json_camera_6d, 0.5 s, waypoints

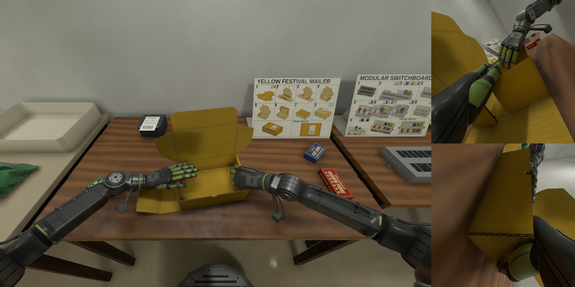R 95 139 652, -11 0 99, -99 -7 -11, 8, tips 7 31 124, 21 54 123, 4 55 126, -12 60 121, -28 60 110. L -140 181 629, 57 52 63, -77 61 19, 30, tips 55 -104 75, 27 -143 97, 4 -154 102, -18 -144 98, -40 -123 85. Base. Head 0 45. Camera 585, 0 -71 -71
{"right": {"position": [0.095, 0.139, 0.652], "rotation": [-0.069, 0.998, -0.009, -0.992, -0.070, -0.106], "gripper": 0.008, "thumb": [0.007, 0.031, 0.124], "index": [0.021, 0.054, 0.123], "middle": [0.004, 0.055, 0.126], "ring": [-0.012, 0.060, 0.121], "little": [-0.028, 0.060, 0.110]}, "left": {"position": [-0.140, 0.181, 0.629], "rotation": [0.285, 0.593, -0.753, -0.768, 0.611, 0.191], "gripper": 0.030, "thumb": [0.055, -0.104, 0.075], "index": [0.027, -0.143, 0.097], "middle": [0.004, -0.154, 0.102], "ring": [-0.018, -0.144, 0.098], "little": [-0.040, -0.123, 0.085]}, "base": [0.000, 0.000, 0.000], "head": [-0.001, 0.785]}

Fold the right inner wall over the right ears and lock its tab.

{"right": {"position": [0.096, 0.130, 0.632], "rotation": [-0.071, 0.995, -0.068, -0.964, -0.086, -0.253], "gripper": 0.035, "thumb": [0.015, 0.021, 0.124], "index": [0.021, 0.069, 0.125], "middle": [0.004, 0.070, 0.125], "ring": [-0.012, 0.070, 0.122], "little": [-0.028, 0.073, 0.109]}, "left": {"position": [-0.143, 0.191, 0.621], "rotation": [0.326, 0.583, -0.744, -0.754, 0.635, 0.168], "gripper": 0.030, "thumb": [0.057, -0.104, 0.074], "index": [0.027, -0.143, 0.097], "middle": [0.004, -0.153, 0.103], "ring": [-0.018, -0.144, 0.098], "little": [-0.040, -0.123, 0.085]}, "base": [0.000, 0.000, 0.000], "head": [-0.001, 0.785]}
